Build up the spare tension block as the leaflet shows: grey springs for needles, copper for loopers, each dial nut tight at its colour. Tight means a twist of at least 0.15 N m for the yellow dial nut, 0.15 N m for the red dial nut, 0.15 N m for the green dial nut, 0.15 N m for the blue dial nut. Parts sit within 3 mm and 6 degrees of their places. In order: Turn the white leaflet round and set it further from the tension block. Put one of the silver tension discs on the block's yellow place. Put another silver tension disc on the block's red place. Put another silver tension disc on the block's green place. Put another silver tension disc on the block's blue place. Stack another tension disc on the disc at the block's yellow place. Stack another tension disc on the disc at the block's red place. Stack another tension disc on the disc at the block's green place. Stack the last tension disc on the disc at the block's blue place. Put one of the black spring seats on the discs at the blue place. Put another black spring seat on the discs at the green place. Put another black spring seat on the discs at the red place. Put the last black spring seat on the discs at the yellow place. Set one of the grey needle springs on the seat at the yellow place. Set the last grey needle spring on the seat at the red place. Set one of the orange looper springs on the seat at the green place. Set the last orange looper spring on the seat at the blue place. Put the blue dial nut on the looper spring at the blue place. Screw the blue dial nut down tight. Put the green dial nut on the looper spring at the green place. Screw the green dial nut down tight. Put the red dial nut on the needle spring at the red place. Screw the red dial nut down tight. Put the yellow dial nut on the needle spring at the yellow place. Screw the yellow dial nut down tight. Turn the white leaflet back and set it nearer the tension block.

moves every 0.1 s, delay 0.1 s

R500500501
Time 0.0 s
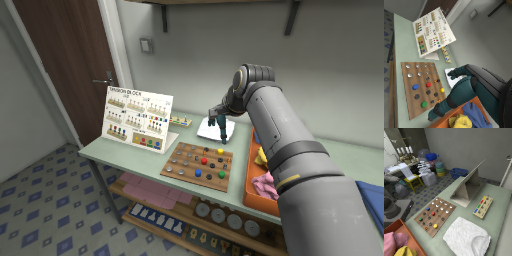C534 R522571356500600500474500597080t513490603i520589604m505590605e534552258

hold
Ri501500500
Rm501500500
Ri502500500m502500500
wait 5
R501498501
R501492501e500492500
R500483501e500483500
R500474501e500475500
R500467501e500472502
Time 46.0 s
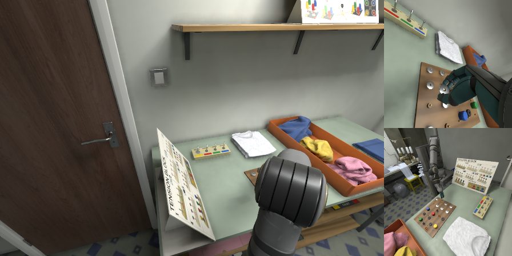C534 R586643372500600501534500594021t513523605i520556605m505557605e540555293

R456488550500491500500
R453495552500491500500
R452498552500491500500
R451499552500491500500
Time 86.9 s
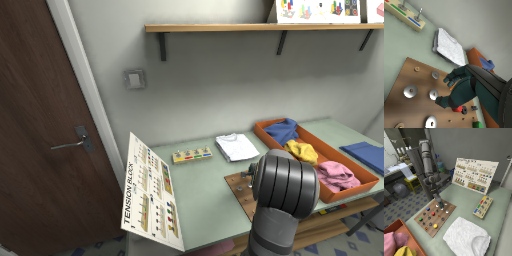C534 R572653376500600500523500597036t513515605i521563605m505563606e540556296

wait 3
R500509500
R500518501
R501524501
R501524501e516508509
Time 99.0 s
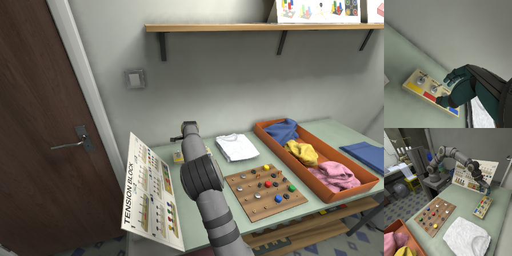C534 R496639417500600501497499600036t513515605i520564606m505564605e508573314

R564499466499504499500
R563500464499505499500
R562500462499505500500
R560500460500505500500
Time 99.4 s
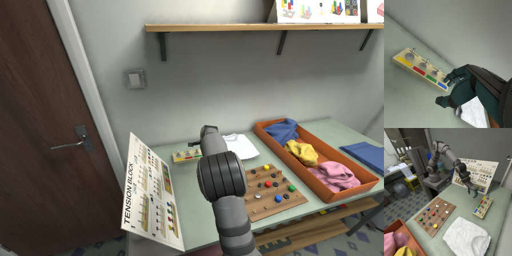C534 R519638405500600500502500600036t513515605i520564606m505564605e517563306

R558500457500505500500
R555500454499505500500
R554500452499504500500
R552502452499504500500
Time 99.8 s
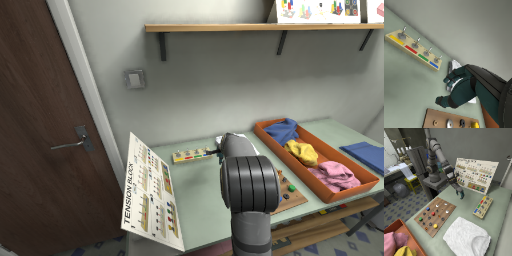C534 R538638391500600501508499600036t513515605i520564606m505564605e526556296

R546511455499504500500
R540520461499504500500
R529529472499504500500
R519534483
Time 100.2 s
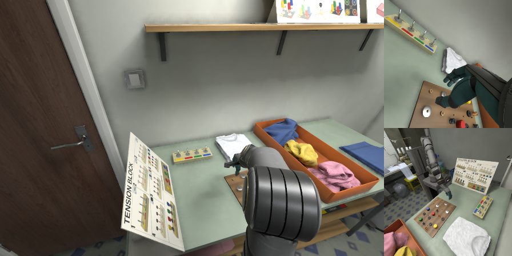C534 R554640376500600501512500599036t513515605i520564606m505564605e532552287

R510532491
R505526496500501499500
R502516498
hold
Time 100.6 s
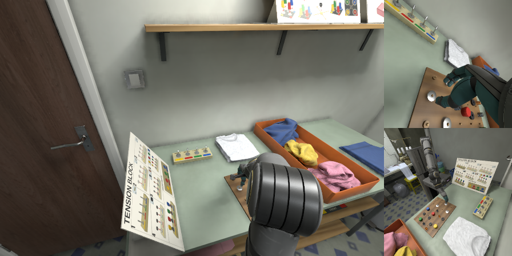C534 R558650371500600500515500599036t513515605i520564606m505564605e535553289

hold
hold
R500500501
hold
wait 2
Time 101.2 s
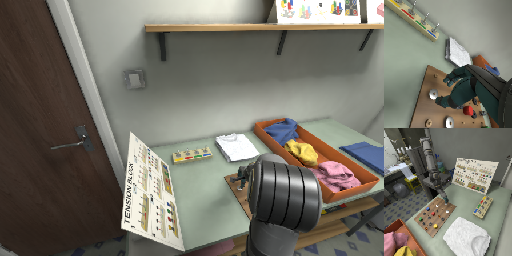C534 R559652371500600500515500599036t513515605i520564606m505564605e535554290

hold
hold
hold
hold
R499500501
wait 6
R501510501
R501519501
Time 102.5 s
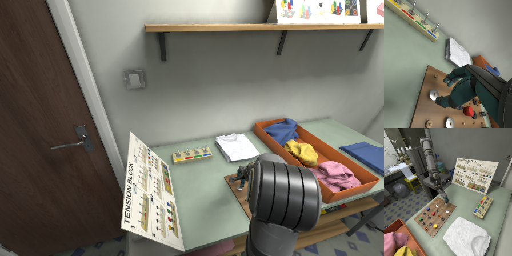C534 R558652371500600500515500599036t513515605i520564606m505564605e535554291

R502525501
R501525501
R500521500
R500516500
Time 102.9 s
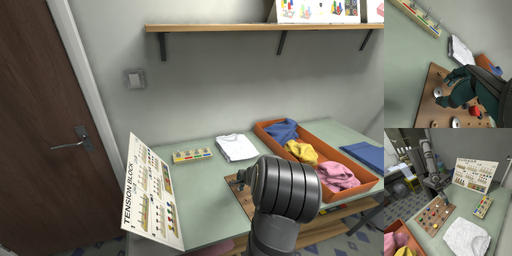C534 R559659372500600500515500599036t513515605i520564606m505564605e539556295

R500510500
hold
hold
hold
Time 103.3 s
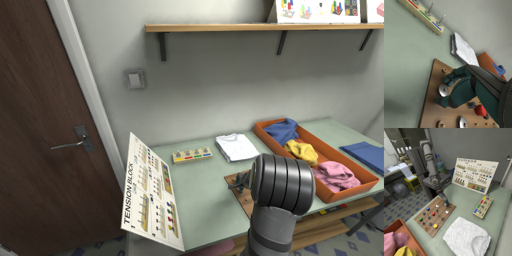C534 R559664371500600500515500599036t513515605i520564606m505564605e539557298

hold
Rt500505500i500496500m500497500
Rt500507500i500494500m500495500
Rt500507500i500494500m500495500
Rt500505500i500494500m500494500
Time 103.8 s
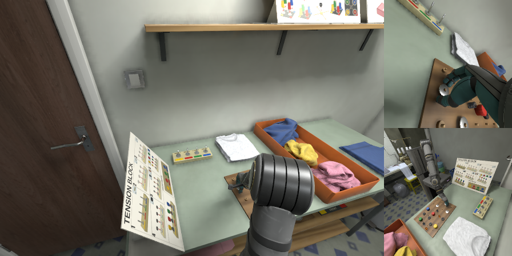C534 R559664371500600500515500599029t513519605i520560606m505561605e539557298

Rt500503499i499498499m500498499
Rt500507498i499497499m500498499
Rt501511497i499496499m500497499
Rt501511497i499495499m500496499
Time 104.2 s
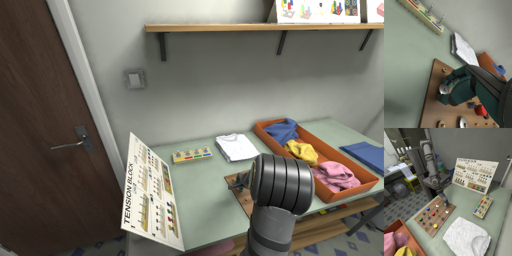C534 R559664371500600500515500599023t513522605i520557605m505558605e539557298

R500499501i499494498m500495498
R500494501
R500487501i499494499
R500477501m500496499
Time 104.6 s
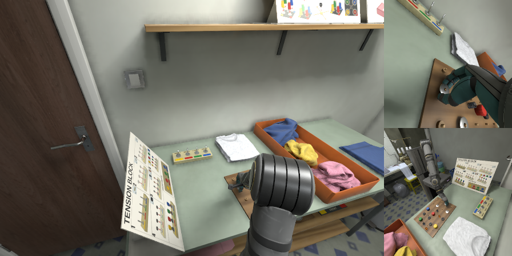C534 R559663371500600500515500599021t513523604i520557605m505557605e539557298

R500469502500499500500
R496461505500498500500
R490455508499498500500
R480454516499497500500
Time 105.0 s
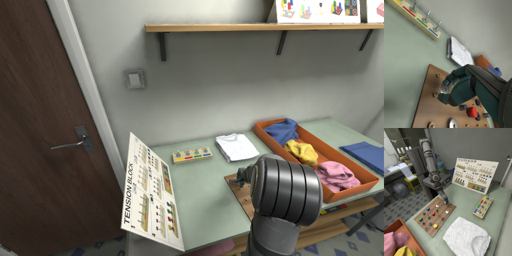C534 R558656372500600501514499599021t513523604i520557606m505557605e537554292

R470458525499497500500
R460469535499497500500
R453480541500497500500
R449490544500496500500
